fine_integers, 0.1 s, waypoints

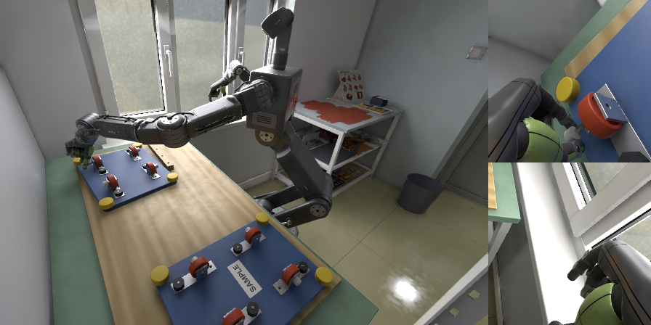R 406 -179 175, 0 0 -100, 94 34 0, 35, tips 15 12 124, 15 81 125, 6 44 74, -10 40 66, -21 39 60. L 613 538 57, 10 26 -96, -93 36 0, 3, tips 15 -34 124, 16 -60 125, 7 -45 63, -10 -43 56, -22 -42 51. Base. Camera -208 1001 565, 28 -81 -52, -93 -37 8
40571,-17903,17458,17991,25734,-38,3540,1487,1192,12394,1525,8097,12493,639,4366,7409,-983,4050,6574,-2100,3932,5985,61329,53806,5706,-16389,23892,2371,335,1507,-3430,12434,1557,-5990,12525,686,-4540,6271,-976,-4290,5628,-2175,-4194,5090,0,0,0

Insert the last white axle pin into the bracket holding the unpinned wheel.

40560,-17927,17470,18031,25712,31,3509,1494,1205,12396,1530,8080,12493,641,4371,7328,-986,3959,6498,-2166,3912,5919,61253,53616,5780,-16326,23934,2342,0,1645,-4499,12033,1762,-4924,12169,682,-4541,6261,-990,-4275,5691,-2140,-4199,5082,2,-1,-6
